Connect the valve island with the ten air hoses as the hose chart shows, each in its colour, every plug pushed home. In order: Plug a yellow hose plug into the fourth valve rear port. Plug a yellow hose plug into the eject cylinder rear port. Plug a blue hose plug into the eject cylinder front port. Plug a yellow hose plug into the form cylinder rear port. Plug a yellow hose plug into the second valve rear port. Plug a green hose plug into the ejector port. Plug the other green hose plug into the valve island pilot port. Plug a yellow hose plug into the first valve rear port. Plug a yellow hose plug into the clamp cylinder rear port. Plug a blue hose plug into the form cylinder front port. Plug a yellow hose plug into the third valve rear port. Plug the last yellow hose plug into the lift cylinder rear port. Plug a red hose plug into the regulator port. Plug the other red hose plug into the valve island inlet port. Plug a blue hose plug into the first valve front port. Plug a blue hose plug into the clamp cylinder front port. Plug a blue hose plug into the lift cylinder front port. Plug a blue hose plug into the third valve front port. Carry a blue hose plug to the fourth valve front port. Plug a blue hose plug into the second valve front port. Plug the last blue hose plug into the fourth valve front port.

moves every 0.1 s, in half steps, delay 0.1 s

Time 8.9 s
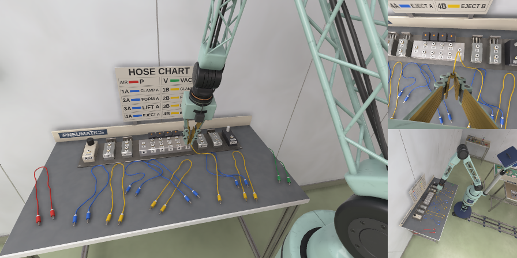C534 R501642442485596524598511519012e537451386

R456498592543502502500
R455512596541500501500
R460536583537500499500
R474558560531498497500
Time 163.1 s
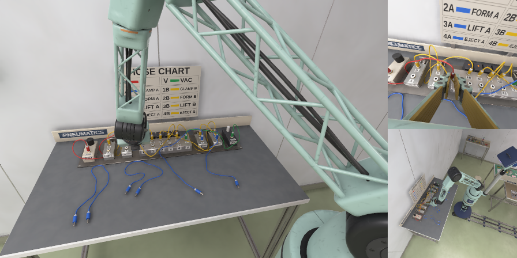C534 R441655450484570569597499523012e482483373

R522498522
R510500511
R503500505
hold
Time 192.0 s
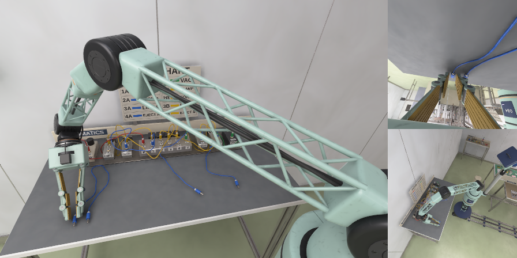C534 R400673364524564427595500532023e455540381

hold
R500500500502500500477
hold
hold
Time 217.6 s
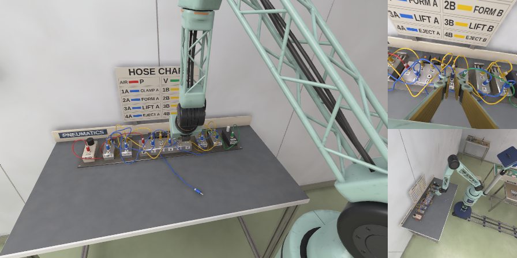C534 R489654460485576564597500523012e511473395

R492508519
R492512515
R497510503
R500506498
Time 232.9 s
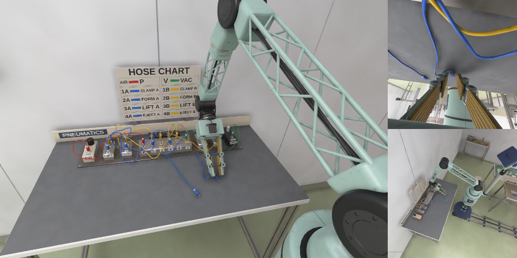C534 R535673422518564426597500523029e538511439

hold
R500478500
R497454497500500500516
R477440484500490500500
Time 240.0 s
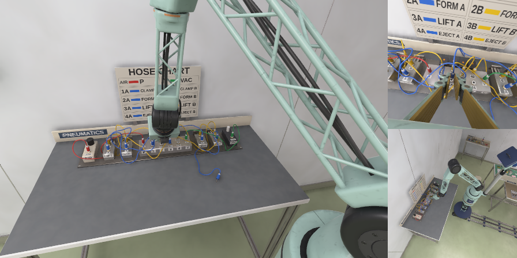C534 R468654455485576564597500523012e499475385

R498520501502500500500
R500518500
R500512500
hold
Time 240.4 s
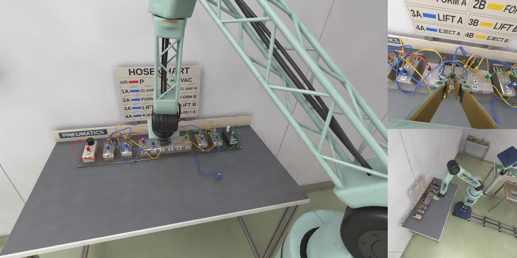C534 R468658455485575564597500523012e497478386

hold
hold
R500510500
R500518500
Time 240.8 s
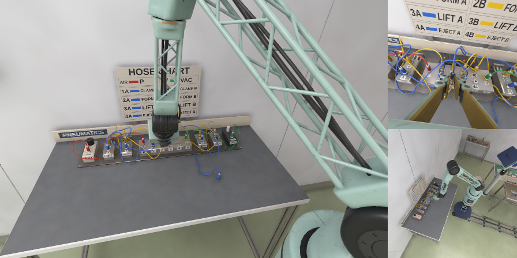C534 R468658455485575564597500523012e496478387

R500520500
R500522500
R500520500
hold
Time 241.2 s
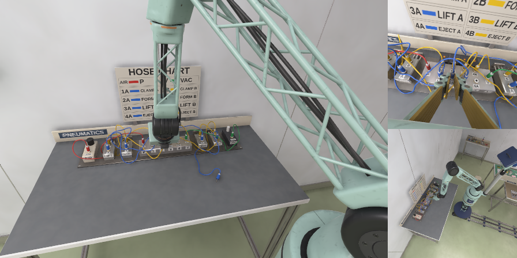C534 R468660455485574565597500523012e495481388

R500506502
R500500502
hold
hold
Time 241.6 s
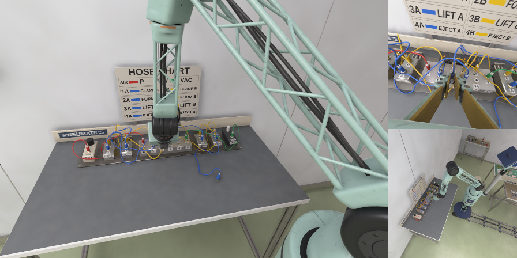C534 R468660455486575564597500522012e495480388

hold
R500500502500500500514
R500500500500500500510
hold
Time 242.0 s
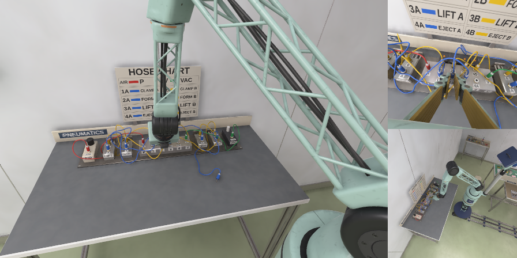C534 R468660455485575564597500523012e495480388

hold
R500498498
R503484486498498501500
R506464473493498503500
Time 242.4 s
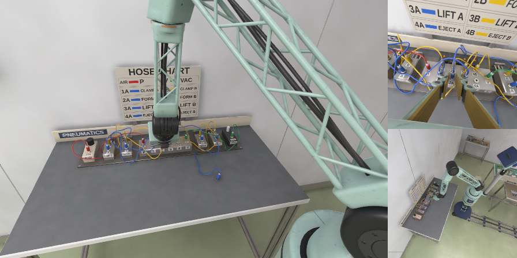C534 R468660455485575564597500523022e495480388

R508438467484502507500
R506422466477504511500
R508408473472504514500
R511402480470504514500
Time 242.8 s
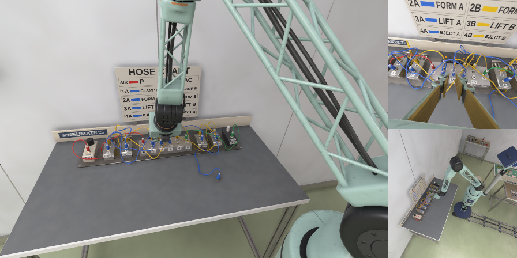C534 R469648448482580557597507522022e506466381

R534422479467506511500
R557450476465508508500
R558480481470506503500
R546502486475504500500
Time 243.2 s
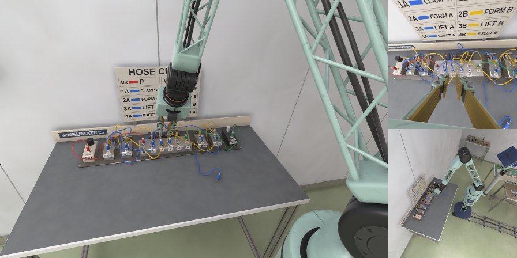C534 R476632443477589540597519513022e527449374

R540514489480506499500
R546520488480506499523
R555522484475508500500
R566530481467510499500
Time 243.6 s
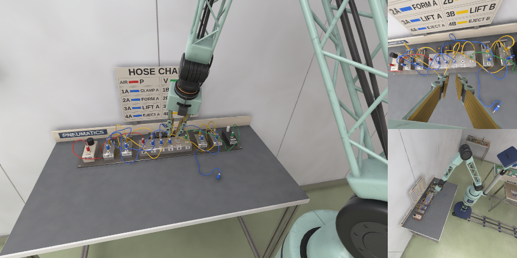C534 R486633441479594526598520506023e535447377

R575532479465510500500
R575530479463512500500
R572526480463512500500
R571528480463512500500
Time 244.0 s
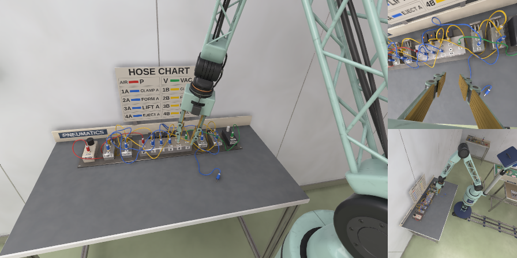C534 R501639436480598505598520493045e543450387

R569528479463512500500
R568526481463512500500
R568526483463512500500
R566526483465512500500
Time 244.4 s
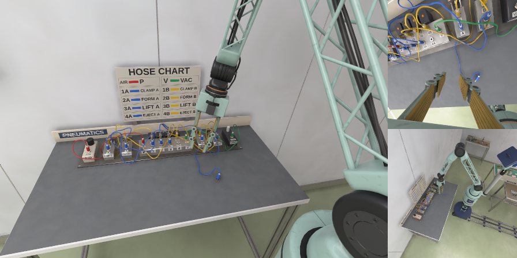C534 R515644432479596481596517479045e552456401

R564526482465512502500
R562526482465512502500
R559530483465510502500
R553536484465510502500
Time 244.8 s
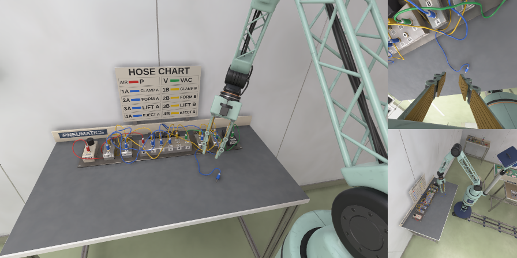C534 R530649428474588460593512466045e563467416

R546544488462508503500
R538550488464506504500
R525548491470504503500
R512540495477502503500
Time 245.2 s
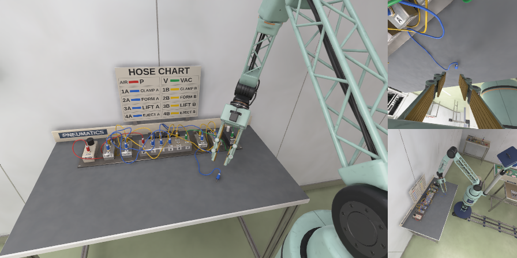C534 R540658426469573440591504458045e572486434

R505528497485500503500
R500518498491500502500
hold
hold
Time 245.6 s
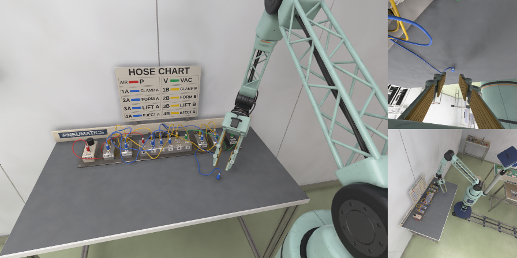C534 R541665425467564431590500457045e574500443

R500500500
hold
hold
R497500497500494500500
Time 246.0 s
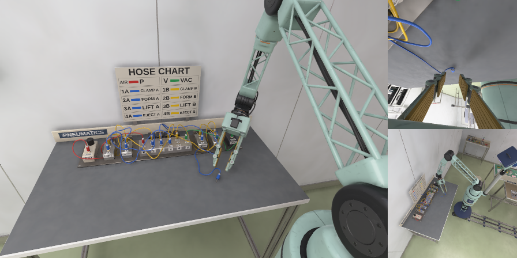C534 R541665425467564431590500457045e574500443

R495498497500490500500
R495500497500492498500
R499500498500494498500
R498500500
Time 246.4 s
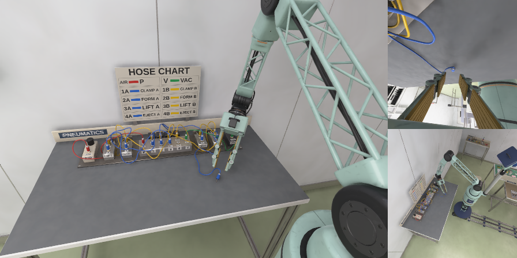C534 R541665424471564429592500462045e572500442

hold
R500500500
hold
R500500500500500500478
R497506495504500499500
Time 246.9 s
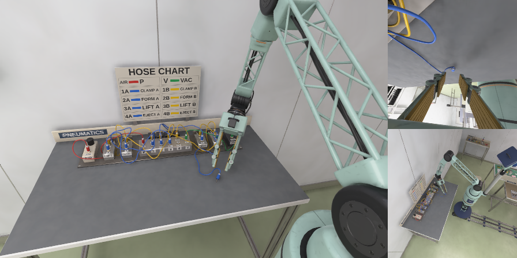C534 R540665424472565429593500463045e571500442

R495512488509500496500
R492520480516500493500
R493526478520500492500
R495524485516500493500
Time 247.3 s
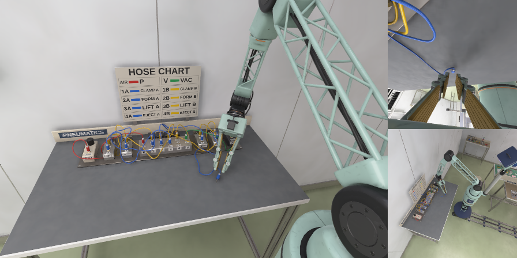C534 R539668422473569433593500463023e568497440

R497518493
R499516498504500499500
R499512498
R500506500
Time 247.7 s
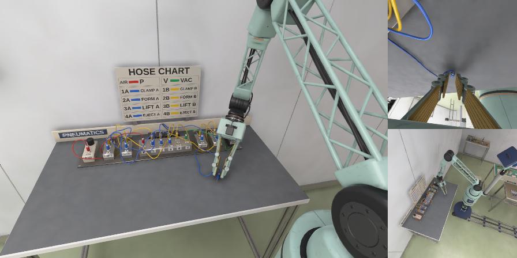C534 R538672419475575439593500462023e566496439

hold
R500500500500500500477
hold
hold
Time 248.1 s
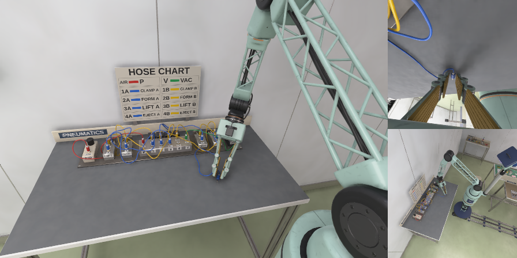C534 R538673419475575439593501462023e566496439

hold
hold
hold
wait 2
R500482500506498499500
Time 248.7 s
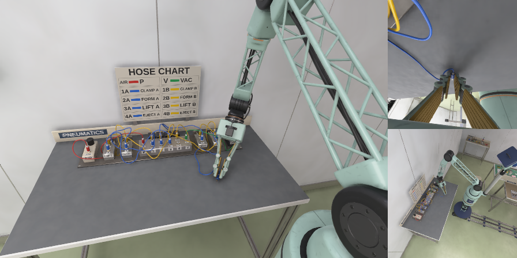C534 R538673419475575439593501462012e566496439

R500464502515498497500
R497446503526496496500
R494438507532492495500
R489434510534490494500
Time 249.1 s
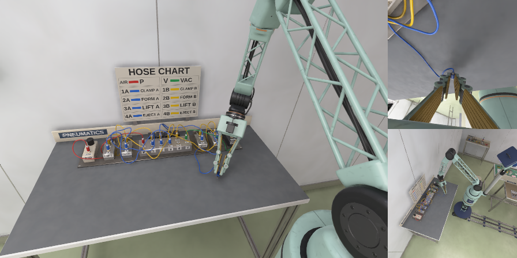C534 R538666420476581447593504464012e565484431

R482436514534490494500
R475442521534488496500
R469448528533488498500
R463454534535488498500
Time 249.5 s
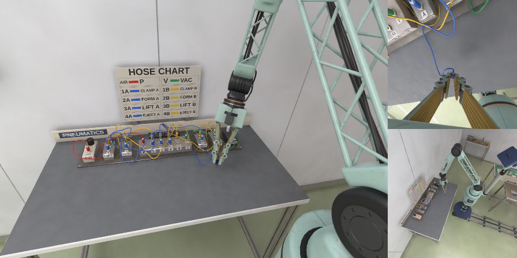C534 R535652423482593469596510473012e561462411

R459460536535488498500
R452466540535486498500
R448474545535486498500
R443478548535486498500
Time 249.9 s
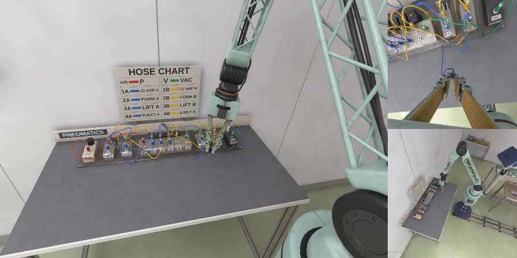C534 R525643431485599493598514486012e555451395

R441482552537486500500
R438482553537488500500
R437482557537488499500
R433484558537488499500
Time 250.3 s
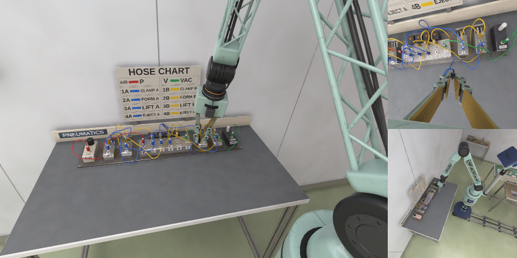C534 R513640442486598517599515500012e546448387

R426490561537488499500
R424508562537486499500
R429532559536486496500
R446556547532488493500
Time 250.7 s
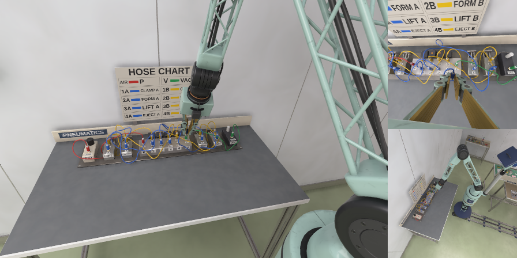C534 R498639454485591539598511514012e535452386

R469568528527492492500
R487558513520494494500
R497538503511496496500
R502522500
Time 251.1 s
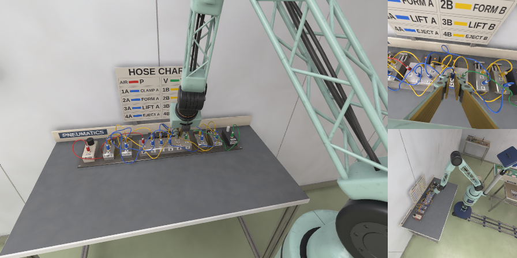C534 R489651461486583554598502522012e519466393

R502514500
hold
hold
R500502500
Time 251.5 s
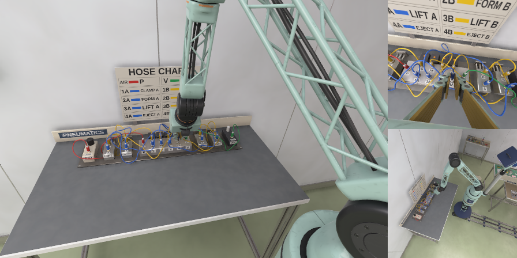C534 R489654461486582556597501523012e517469395

R500502500
hold
hold
R500502498512500503500
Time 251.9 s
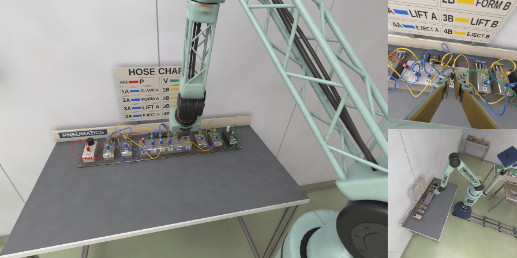C534 R489654461486582555597501523012e517469395

R503504495523500505500
R502506492531500507500
R499506494531502507500
R499506496523502505500
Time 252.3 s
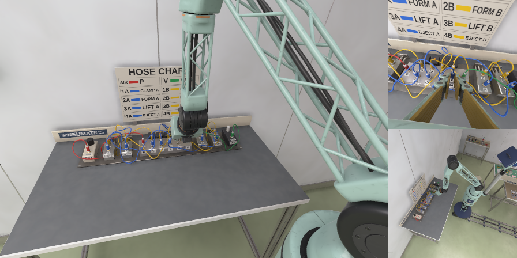C534 R490655460482572567597502523012e511475397

R500502498516500504500
R500500498
hold
hold
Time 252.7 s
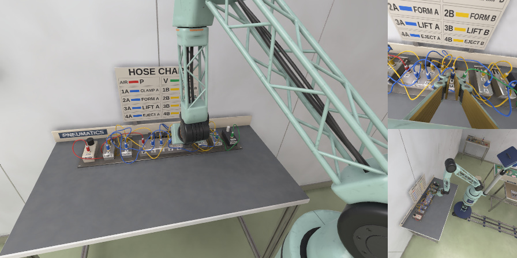C534 R490655460480565573597503523012e505482399

hold
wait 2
R501508502
R501514502
R500520502
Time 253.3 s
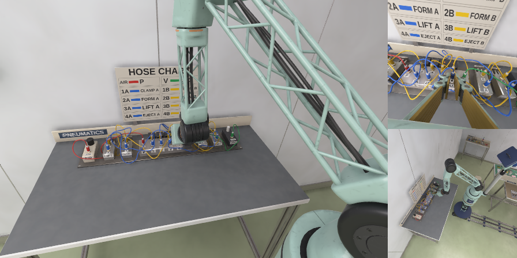C534 R490656460481565573597503523012e504483399

R498518500
R500512500
R500506500
hold
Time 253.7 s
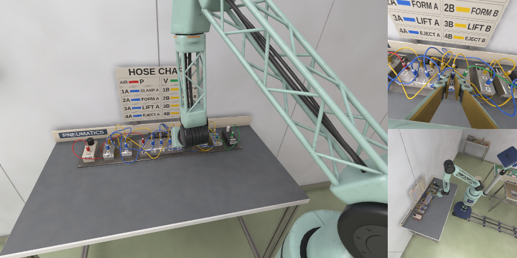C534 R490659460481565574597503523012e503487401

hold
R500510500
R500516500
R500520500
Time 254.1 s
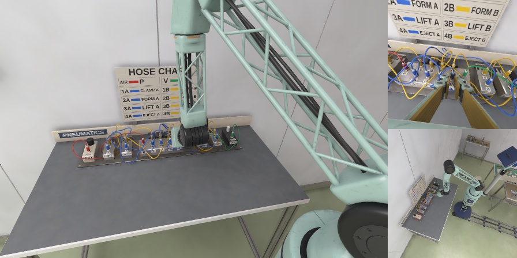C534 R490660460481565574597503523012e502487402

R500520500
R500520500
R500510500
R500504500
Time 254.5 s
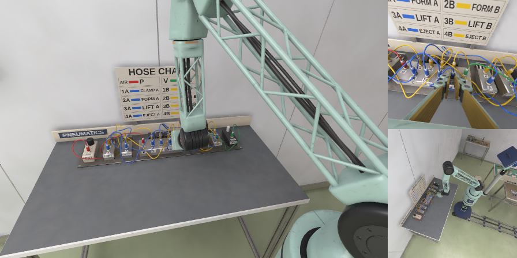C534 R490662460480564575597503523012e500491403

R500498500
hold
R500498500
hold
